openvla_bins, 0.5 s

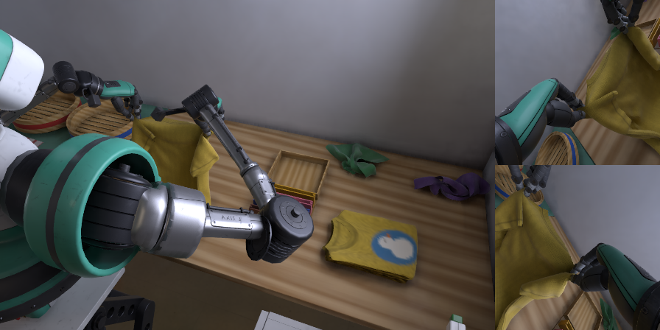R -110 -95 1046, 12 61 79, -17 -77 62, 0, tips 14 42 125, 21 53 126, 2 50 126, -13 47 122, -27 49 109. L -330 -145 1115, 12 61 78, -78 55 -30, 0, tips 16 -39 125, 22 -53 126, 7 -52 127, -12 -47 121, -28 -49 109. Base. Camera 1680, -3 -76 -65

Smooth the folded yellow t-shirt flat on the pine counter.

146 136 188 131 139 142 0 128 128 128 128 128 128 128 128 128 128 128 128 128 128 128 146 134 188 128 117 112 0 128 128 128 128 128 128 128 128 128 128 128 128 128 128 128 128 128 128
